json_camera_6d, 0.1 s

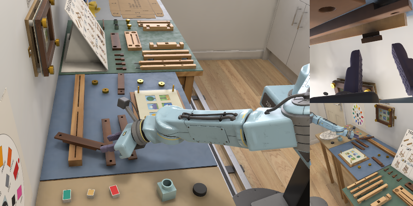R -123 102 877, -86 24 45, -27 53 -80, 38. Base. Camera 640, 6 -82 -56
{"arm": {"position": [-0.123, 0.102, 0.877], "rotation": [0.430, 0.815, 0.388, -0.275, 0.527, -0.804], "gripper": 0.038}, "base": [0.000, 0.000, 0.000]}

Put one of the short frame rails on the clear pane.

{"arm": {"position": [-0.131, 0.105, 0.882], "rotation": [0.422, 0.817, 0.393, -0.275, 0.528, -0.803], "gripper": 0.038}, "base": [0.000, 0.000, 0.000]}
